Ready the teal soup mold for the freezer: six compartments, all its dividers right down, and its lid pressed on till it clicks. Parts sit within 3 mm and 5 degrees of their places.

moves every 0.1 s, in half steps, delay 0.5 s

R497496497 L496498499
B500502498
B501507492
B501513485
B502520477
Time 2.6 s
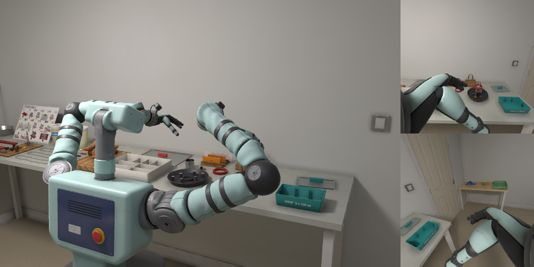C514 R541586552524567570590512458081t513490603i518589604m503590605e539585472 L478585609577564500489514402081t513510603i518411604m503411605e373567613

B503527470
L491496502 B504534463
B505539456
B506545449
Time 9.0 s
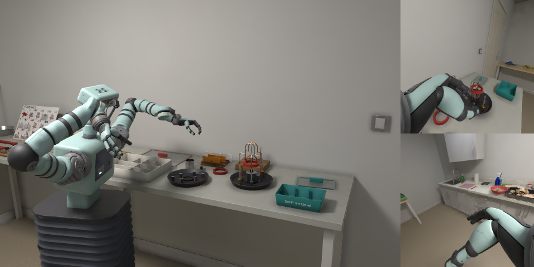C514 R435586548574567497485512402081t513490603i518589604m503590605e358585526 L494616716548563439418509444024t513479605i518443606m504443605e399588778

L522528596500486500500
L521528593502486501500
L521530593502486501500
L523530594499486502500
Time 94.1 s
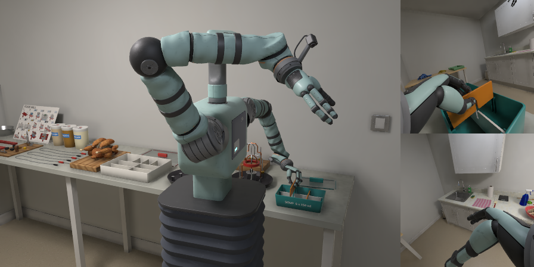C514 R570535440573567484468512406081t513490603i518589604m503590605e472507465 L607667650479574436430534562000t517462602i521447605m504454601e574580680

hold
hold
hold
L499486498
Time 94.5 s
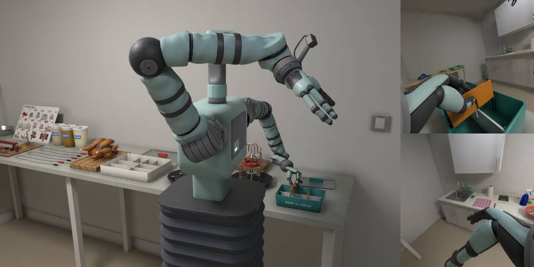C514 R570535440573567484468512406081t513490603i518589604m503590605e472507465 L607668650479574436430534562000t518460601i521445605m504454601e574580680

L499476498
L499476498
L501480498
L501486498
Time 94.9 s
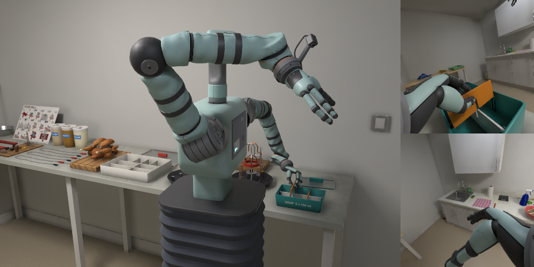C514 R570535441573567484468512406081t513490603i518589604m503590605e472507465 L607667650479574436430534562000t518460601i521445605m504454601e574580680

hold
hold
hold
hold
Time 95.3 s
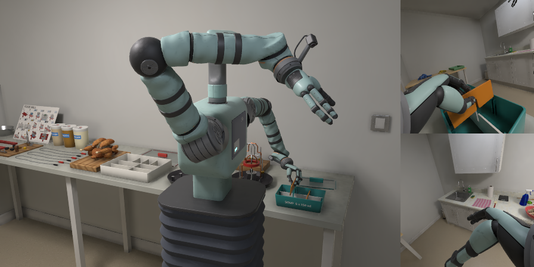C514 R570535440573567484468512406081t513490603i518589604m503590605e472507465 L607664650479574436430534562000t518460601i521445605m504454601e574577680

L499500498499500498500
L499502498497500495500
L501504498496500493500
L501504498496502491500
L501504498498502493500
L501504498499500496500
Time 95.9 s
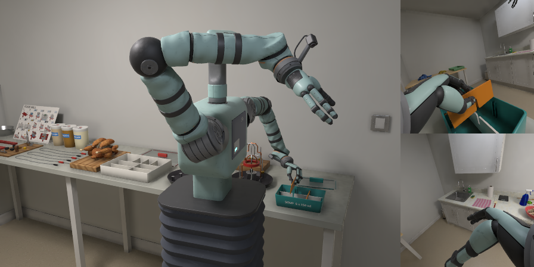C514 R570535440573567484468512406081t513490603i518589604m503590605e472507465 L607663650479574436430535562000t518460601i521445605m504454601e574576680

L501506498
L499508498
L499508498
L499508498
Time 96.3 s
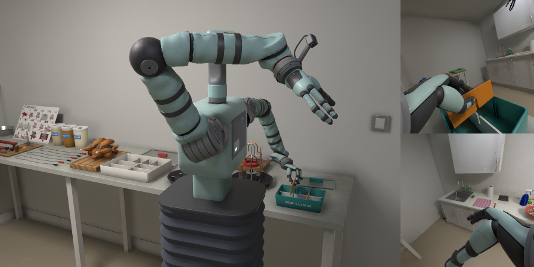C514 R570535440573567484468512406081t513490603i518589604m503590605e472507465 L608664650483573434432540562000t518460601i521445605m504454601e573578680

L501508498
L500508500
L500506500
L499508498
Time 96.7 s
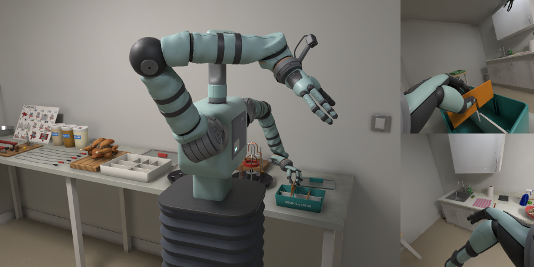C514 R570535440573567484468512406081t513490603i518589604m503590605e472507465 L608667650484573433433541561000t518460601i521445605m504454601e573582680

L499508498
L499508498
L499508498
L500508500
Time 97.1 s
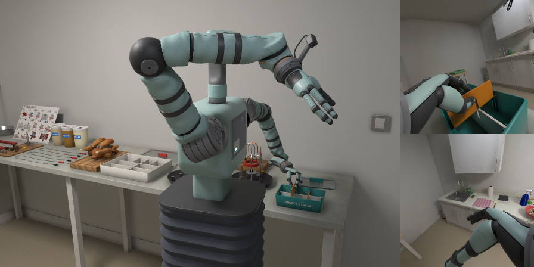C514 R570535440573567484468512406081t513490603i518589604m503590605e472507465 L608669650484573434433541562000t518460601i521445605m504454601e573584679

L500508500
L501508498
L499508498
L499508498
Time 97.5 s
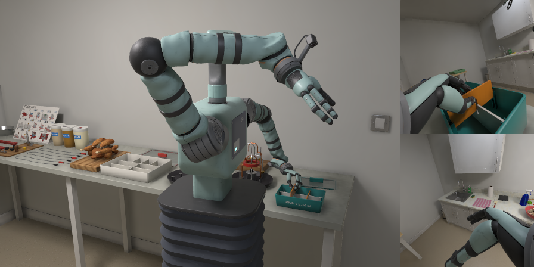C514 R570535440573567484468512406081t513490603i518589604m503590605e472507465 L608671650484573434433541561000t518460601i521445605m504454601e573586679

L500508500
L500508500
L499496498i499503499
hold
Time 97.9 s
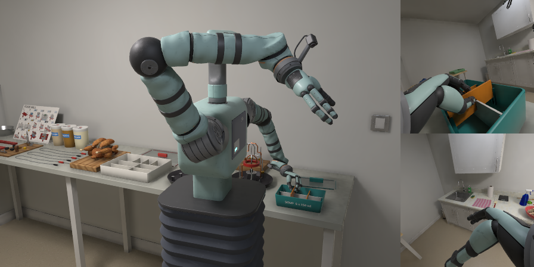C514 R570535440573567484468512406081t513490603i518589604m503590605e472507465 L608674650484573433433541561000t518460601i521445605m504454601e573590678

hold
hold
hold
hold
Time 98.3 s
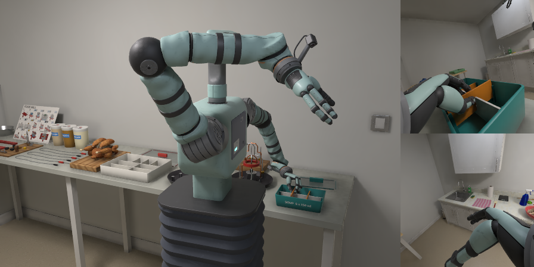C514 R569535440573567484468512406081t513490603i518589604m503590605e472507465 L608675650484573433433542561000t518460601i522444605m504454601e573591677

L499498498
L499502498
L501504498
L500508500
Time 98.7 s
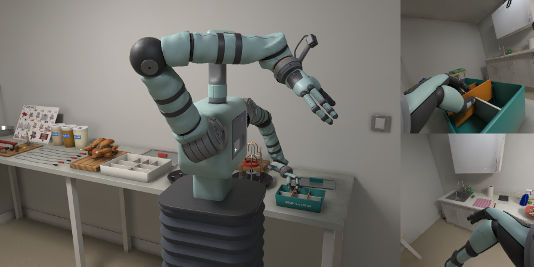C514 R570535441573567484468512406081t513490603i518589604m503590605e472507465 L608675650484573434433541561000t518460601i521445605m504454601e573590677

L501510498i499503500
L501498498
Li498504499
Li499504499
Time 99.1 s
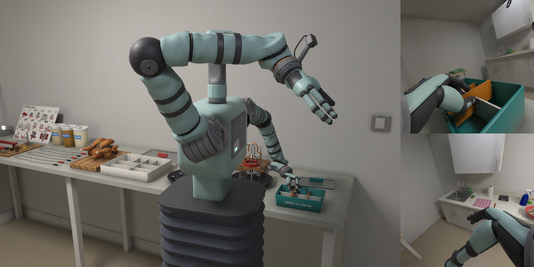C514 R570535440573567484468512406081t513490603i518589604m503590605e472507465 L608675650484573433433541561000t518460601i521444605m504454601e573591677

hold
hold
hold
L499482498
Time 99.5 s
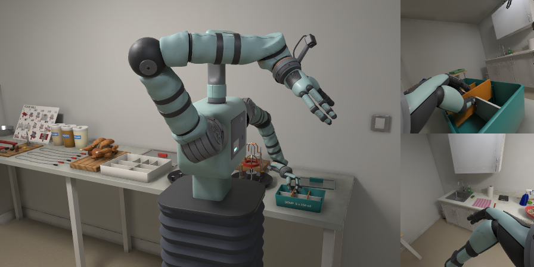C514 R569535440573567484468512406081t513490603i518589604m503590605e472507465 L608675650484573433433542561000t518460601i521444605m504454601e573591677

L501466498
L500456500
L498454499i500503499
L499458498
L501466498
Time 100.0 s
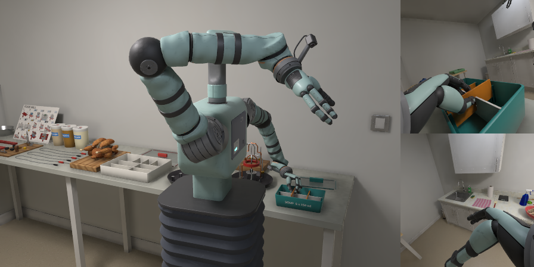C514 R570535440573567484468512406081t513490603i518589604m503590605e472507465 L608675650484573433433541561000t518460601i521444605m504454601e573589678

L501478498
hold
hold
hold
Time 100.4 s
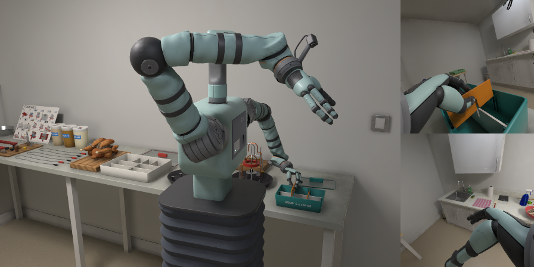C514 R570535441573567484468512406081t513490603i518589604m503590605e472507465 L608666650484573434433541562000t518460601i521444605m504454601e573580680

hold
hold
L498500499499502496500
L496504499500504492500
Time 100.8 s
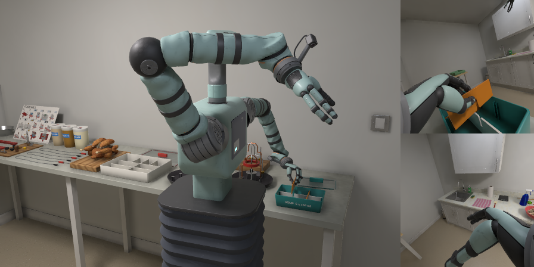C514 R570535440573567484468512406081t513490603i518589604m503590605e472507465 L608663650484573434433541562000t518460601i521444605m504454601e573578681

L496506499500506492500
L498506499502504492500
L499508498502502494500
L499508498
L501508498
L501508498
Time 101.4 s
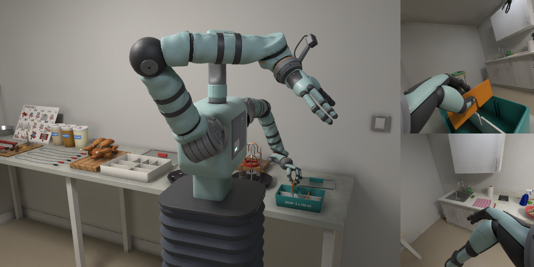C514 R570535440573567484468512406081t513490603i518589604m503590605e472507465 L608664650485573434435543562000t518460601i521444605m504454601e573579680

L499508498
L498506499
L498506499
L501508498
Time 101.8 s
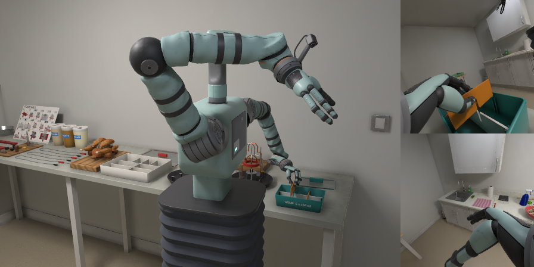C514 R570535440573567484468512406081t513490603i518589604m503590605e472507465 L608667650487574434438545564000t518460601i521444605m504454601e573582680

L501508498
L499508498
L499508498
L501508498
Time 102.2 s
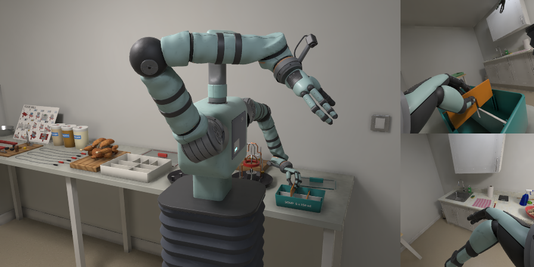C514 R570535440573567484468512406081t513490603i518589604m503590605e472507465 L607669650487574434438545564000t518460601i521444605m504454601e573584679

L500508500
L498508499
L499508498
L501508498
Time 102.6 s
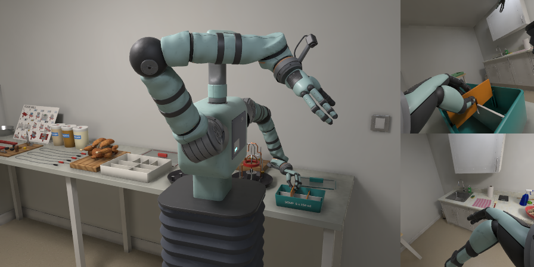C514 R570535440573567484468512406081t513490603i518589604m503590605e472507465 L608671650487574434438545564000t518460601i521444605m504454601e573586679

L501504498
L499500498
hold
hold
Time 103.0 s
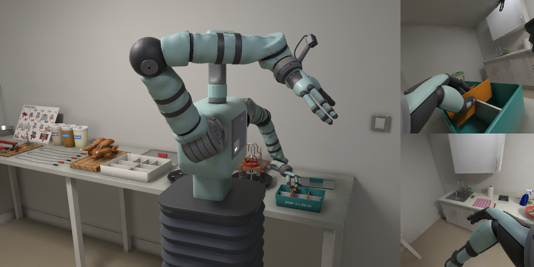C514 R570535440573567484468512406081t513490603i518589604m503590605e472507465 L607674650487574434438545564000t518460601i521444605m504454601e573590678

Lt496508502i501495500m500495501
Lt496511503i500496500m500496500
Lt496512503i500496499m501496499
Lt497511502i499496500m501495501
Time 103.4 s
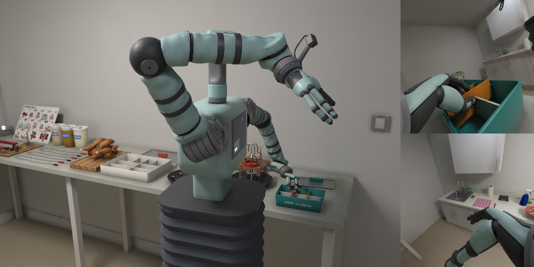C514 R570535440573567484468512406081t513490603i518589604m503590605e472507465 L608675650487574434438545564000t518460601i521443605m504454601e573591677

Lt498503501i498498501m500496503
Lt499499500i497499501m499500502
Lt499497500m499501501
Lm499501501
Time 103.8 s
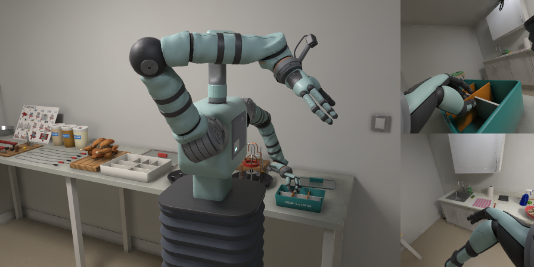C514 R570535440573567484468512406081t513490603i518589604m503590605e472507465 L608675650487574434438545564011t514469604i521440605m505450601e573591677

hold
Lm499500502
Lm500500501
hold
L500494500t501507500i499506500m500496500
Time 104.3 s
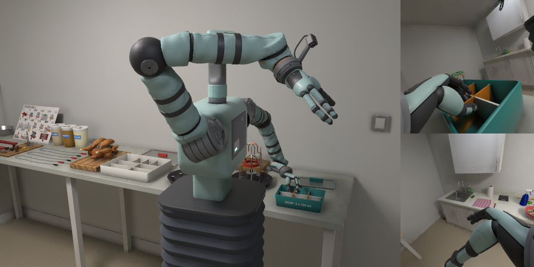C514 R570535440573567484468512406081t513490603i518589604m503590605e472507465 L608675650487574434438545564016t512471605i518438605m504448604e573591677

L499476498t501508500i499505500m500495500
L499452498
L500426500t500503500
L500408500
L498398499
L501396502498496501500
L511414513496484505500
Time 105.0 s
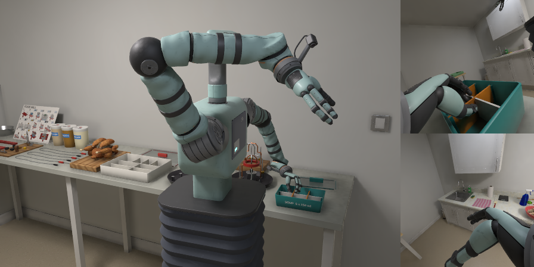C514 R570535440573567484468512406081t513490603i518589604m503590605e472507465 L608673650487574434438545564020t513475605i518442605m504445605e573589678

L519440526494474507500
L523468536493468509500
L522490538493466510500
L523498536493464509500
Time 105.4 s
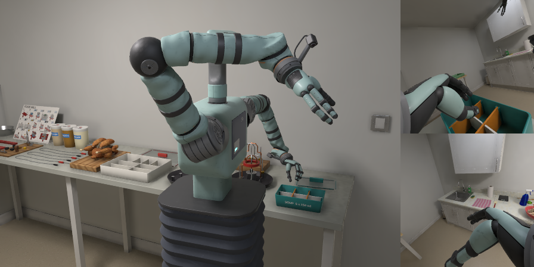C514 R570535441573567484468512406081t513490603i518589604m503590605e472507465 L608655650487575435438545564023t513478605i517442605m504443605e572570682

L525498536495464509500
L525498534495464509500
L524498534495464509500
L524498534495466509500
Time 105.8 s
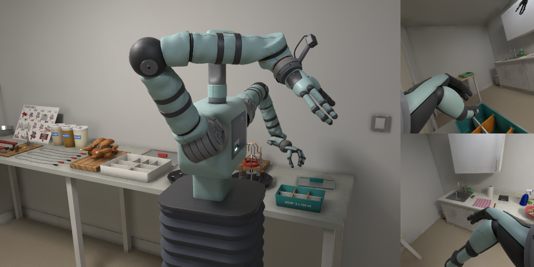C514 R570535440573567484468512406081t513490603i518589604m503590605e472507465 L612642656495572431426543551023t513478605i517442605m504443605e570558682

L524498534495464509500
L524498534495464509500
L524496534495464509500
L524496534495466509500
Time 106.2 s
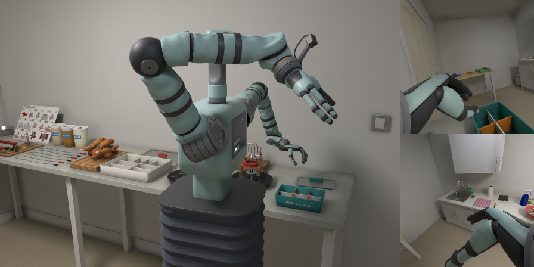C514 R570535441573567484468512406081t513490603i518589604m503590605e472507465 L618642665511569428411538524023t513478605i517442605m504443605e569558682

L524496532495466509500
L524496532495464509500
L524496534497464510500
L524496534497464510500
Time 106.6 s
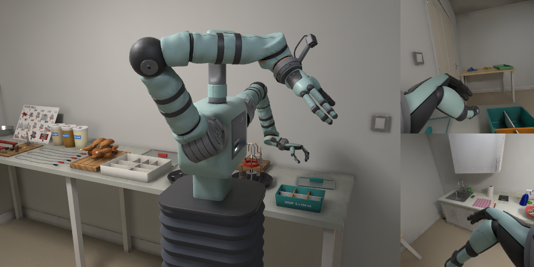C514 R570535440573567484468512406081t513490603i518589604m503590605e472507465 L624642673525567430405532497023t513478605i517442605m504443605e568557682

L526496532495464509500
L526496532496466507500
L524496532495466509500
L524496532495464509500
